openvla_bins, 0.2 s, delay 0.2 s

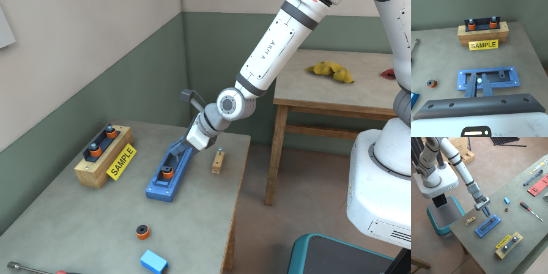R -78 31 748, -66 47 59, 25 -60 76, 11. Camera 599, -4 -79 -61

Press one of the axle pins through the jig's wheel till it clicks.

124 132 129 128 128 128 0
